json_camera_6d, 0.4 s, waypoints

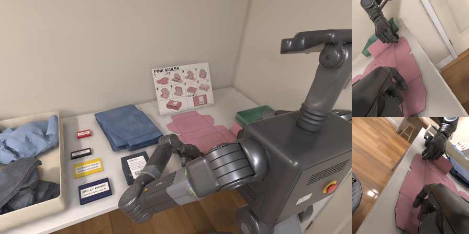R 368 174 1167, -18 84 52, -91 6 -41, 29, tips 16 16 107, 16 78 108, 6 44 75, -10 40 66, -21 39 60. L 86 235 1055, 8 78 62, -89 33 -30, 29, tips 16 -16 107, 16 -78 108, 6 -43 75, -10 -40 66, -21 -39 60. Base. Camera 791, 5 -82 -57
{"right": {"position": [0.368, 0.174, 1.167], "rotation": [0.379, 0.542, -0.750, -0.908, 0.062, -0.415], "gripper": 0.029, "thumb": [0.016, 0.016, 0.107], "index": [0.016, 0.078, 0.108], "middle": [0.006, 0.044, 0.075], "ring": [-0.010, 0.040, 0.066], "little": [-0.021, 0.039, 0.060]}, "left": {"position": [0.086, 0.235, 1.055], "rotation": [0.440, 0.528, -0.726, -0.894, 0.333, -0.299], "gripper": 0.029, "thumb": [0.016, -0.016, 0.107], "index": [0.016, -0.078, 0.108], "middle": [0.006, -0.043, 0.075], "ring": [-0.010, -0.040, 0.066], "little": [-0.021, -0.039, 0.060]}, "base": [0.000, 0.000, 0.000]}

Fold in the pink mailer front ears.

{"right": {"position": [0.359, 0.172, 1.161], "rotation": [0.379, 0.544, -0.749, -0.908, 0.062, -0.414], "gripper": 0.029, "thumb": [0.016, 0.017, 0.107], "index": [0.016, 0.077, 0.108], "middle": [0.006, 0.044, 0.075], "ring": [-0.010, 0.040, 0.066], "little": [-0.021, 0.040, 0.060]}, "left": {"position": [0.096, 0.230, 1.055], "rotation": [0.440, 0.530, -0.725, -0.894, 0.333, -0.300], "gripper": 0.029, "thumb": [0.016, -0.017, 0.107], "index": [0.016, -0.077, 0.108], "middle": [0.006, -0.044, 0.074], "ring": [-0.010, -0.041, 0.066], "little": [-0.021, -0.039, 0.060]}, "base": [0.000, 0.000, 0.000]}
